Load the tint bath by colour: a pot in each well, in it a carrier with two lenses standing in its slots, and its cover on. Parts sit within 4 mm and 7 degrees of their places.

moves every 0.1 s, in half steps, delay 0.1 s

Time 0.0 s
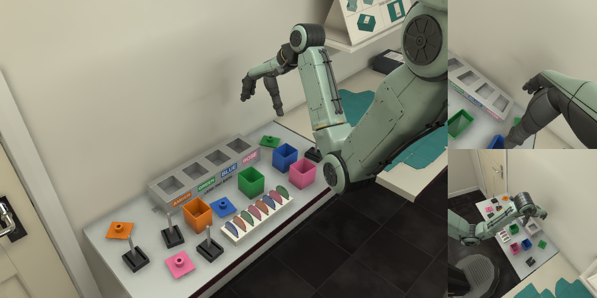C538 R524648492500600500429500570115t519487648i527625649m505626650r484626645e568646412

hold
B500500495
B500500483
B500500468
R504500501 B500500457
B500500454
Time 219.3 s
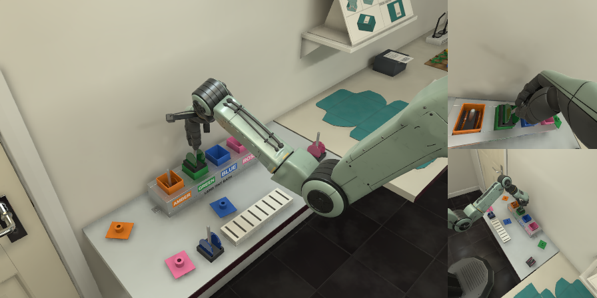C538 R472667471495600500478499598000t520547648i530566650m508563650r487550574e550638392

R497500500
hold
hold
R500510500
R499524499
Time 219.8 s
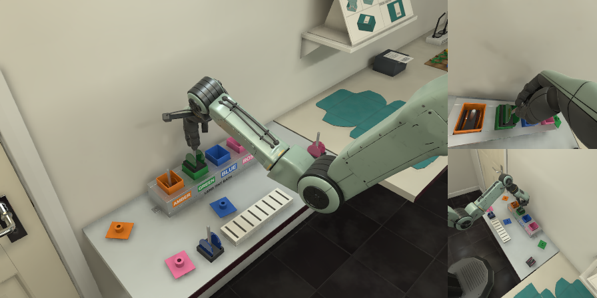C538 R472668471496600500478499598000t520547648i530566650m508563650r487550574e550638392

R499532499
R499532499
R500534497
R499534499
R499532499501500499500
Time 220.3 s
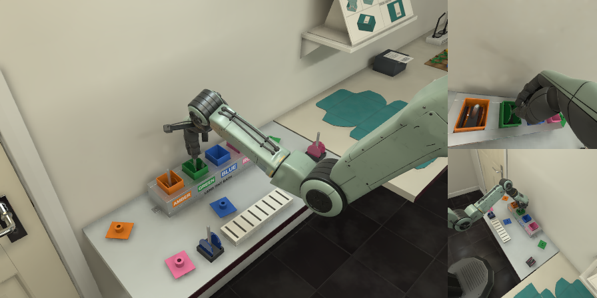C538 R471678470496600499478500598000t520547648i530566650m508563650r487550574e551639391

R499526499
R499516499504500499500
R497506497506500497500
R497502497504500496500
R497502497504500496500
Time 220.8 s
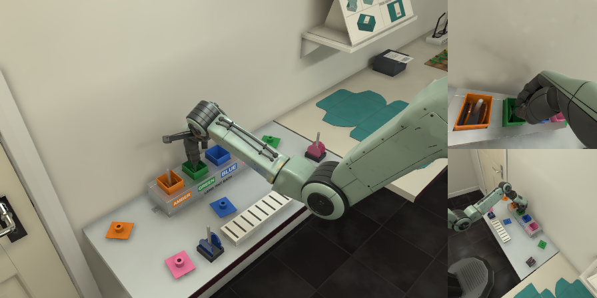C538 R471682470498600503478497598000t520547648i530566650m508563650r487550574e551640390

hold
hold
hold
R501506499t500502500i500499500m500499500
R501512499t499498500i500503500m500504500r500499502
R500514497t499492500i500507500m500510500r500499505
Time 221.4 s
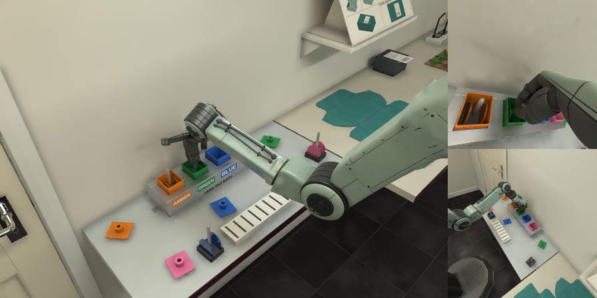C538 R471682469499600504478496597000t520547648i531566650m508563650r487550574e551640389

R499512499t500491500i500508500m500511500r500499505
R500506500i500506500m500509500
Rt500497500m500503500
R501502499
hold
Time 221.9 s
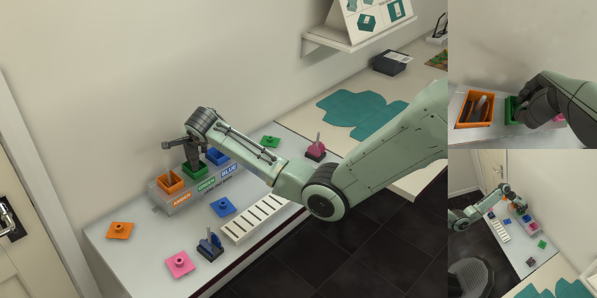C538 R471684469499600504478496597018t520538648i531575650m508575649r487548579e552640389

R500500500
hold
R500496500
R500478500
R500452500
R500418500
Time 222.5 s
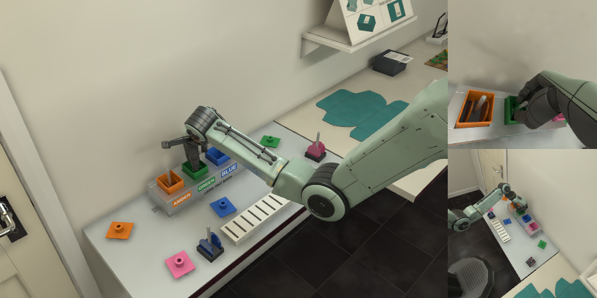C538 R471681469499600504478496597018t519538648i531575650m508575649r487548579e551640389

R502396490
R507398461
R516420427499498499500
R522458399497498497500
R524494383496498498500
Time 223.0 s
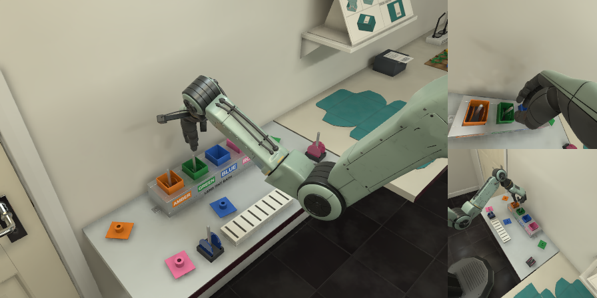C538 R473657458499600504477496597018t519538648i531575650m508575649r487548579e551641385

R524518377496498498500
R524530380497498497500
R523540382496498498500
R524546383496498498500
R524550389496496498500
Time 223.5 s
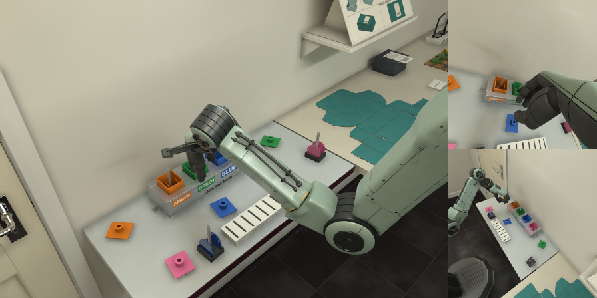C538 R479664425499600502476498597018t519538648i531575650m508575649r487548579e564649369

R522554399
R516550424496498498500
R511540454
R505524479
hold
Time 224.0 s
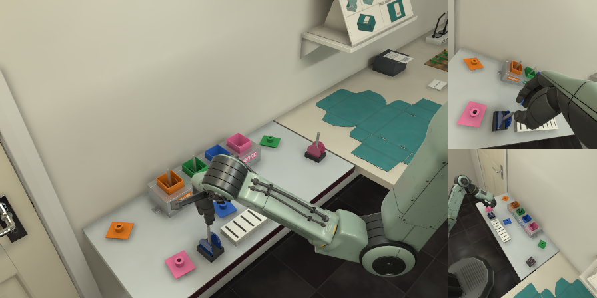C538 R484676405500600501474499597018t519538648i531575650m508575649r487548579e575652363

hold
R500500500
hold
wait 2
R500514500
R499528501
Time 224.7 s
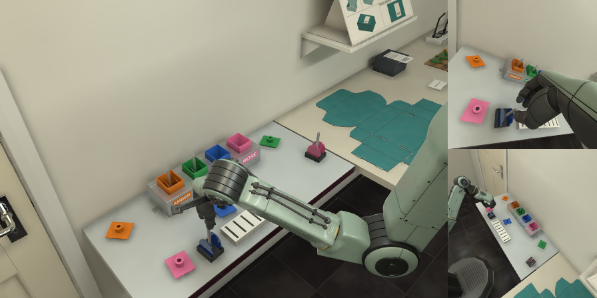C538 R484676404500600500474500597018t519538648i531575650m508575649r487548579e575652363

R499536501
R500538500
R500536500
R500530500
R500518500
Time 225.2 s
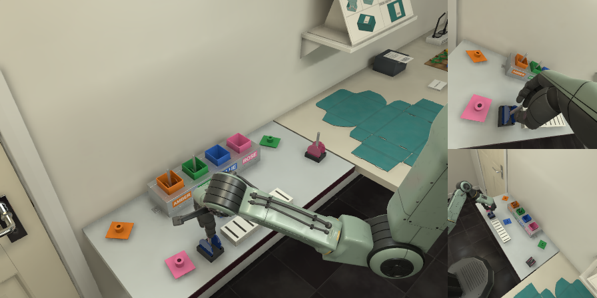C538 R484686404500600500474500597018t519538648i531575650m508575649r487548579e578652362

hold
hold
hold
Rt500503500i500498500m500497500
Rt500504500i500496500m500496500
Rt500504500m500496500
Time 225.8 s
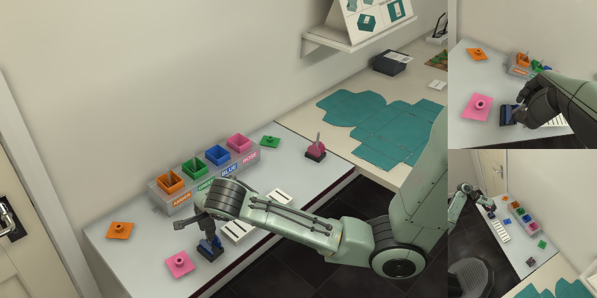C538 R484688404500600500474500597015t519539648i531574650m508573649r487548579e578652362

Rt500504500i500496500m500496500
Rt500503500i500496500m500496500
Rt500503500i500496500m500496500
Rt500503500i500496500m500496500
Rt500503500i500496500m500495500
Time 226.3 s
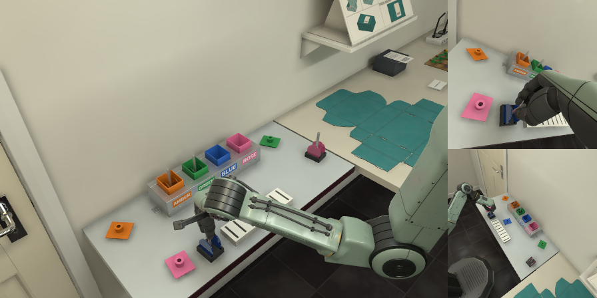C538 R484688404500600500474500597004t520545648i531568650m508567650r487548579e578652362

Rt500504500i500495500
Rt500501500i500500499m500500499
Rt500503499i499500499m500500499r500500498
Rr500500497
Rt500504499i500498500m499497499r500500496
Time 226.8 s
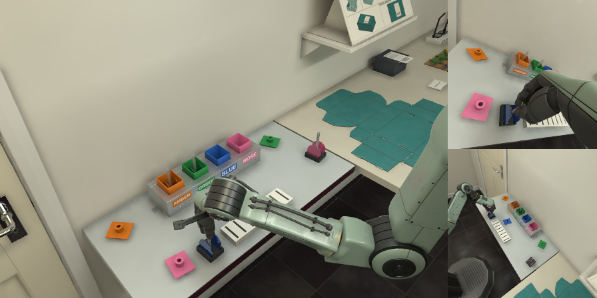C538 R484688404500600500474500597000t520547649i530565649m509565650r487548578e578652362

Rr500500497
Rr500501497
hold
R503500503500500503500
R506498506497500508500
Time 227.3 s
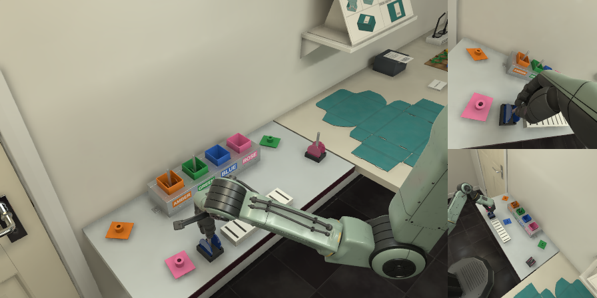C538 R484688405500600500474500596000t520547649i531565650m508564649r487549574e579652362

R510498507493502513500
R511498509488500514500
R508496509490500510500
R504494504494500506500
R501490501497500503500
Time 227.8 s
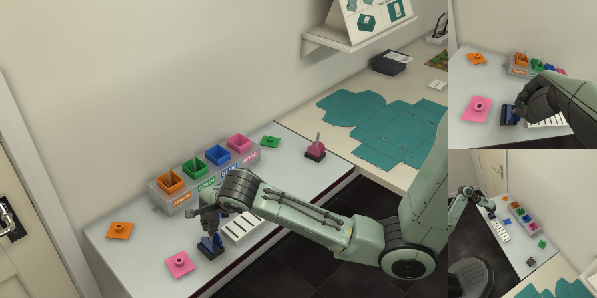C538 R485687406490599493474505596000t520548648i531565650m508564649r487549573e584653362

R500484500
R500482500
R500486503
R501486513
R501480524
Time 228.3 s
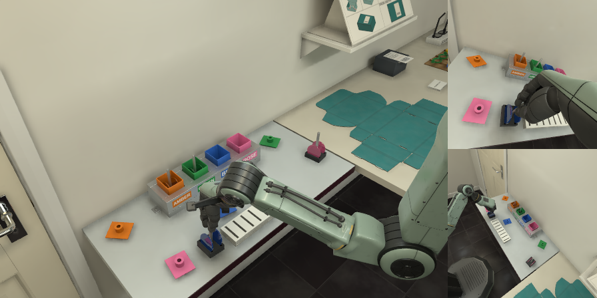C538 R485683407489599492474505596000t520548648i531565650m508564649r487549573e583653363

R501474538
R502468554501502499500
R503462569
R502462584501502499500
R502462592
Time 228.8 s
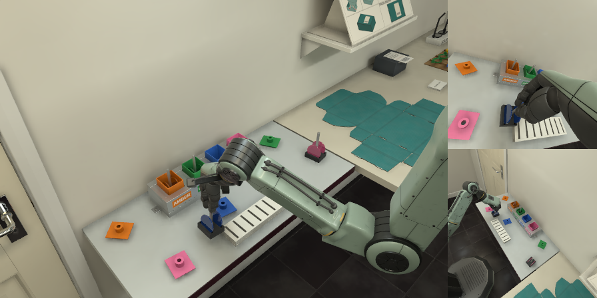C538 R486675421490599492475505597000t520548648i531565650m508564649r487549573e575651368

R503462596501502499500
R503464599501504499500
R503468602
R503472602503502497500
R503476602
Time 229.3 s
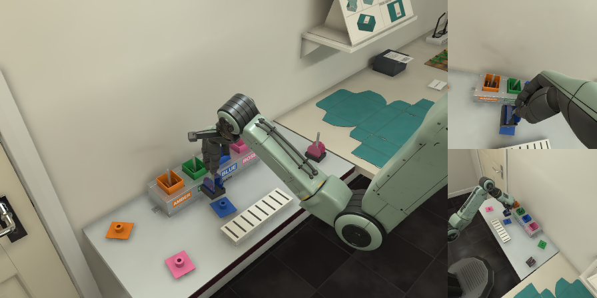C538 R487666449491599492477505597000t520548648i531565650m508564649r487549573e564647381

R503480602503502500500
R503484599503504500500
R504490591
R502494581503502500500
R501500568
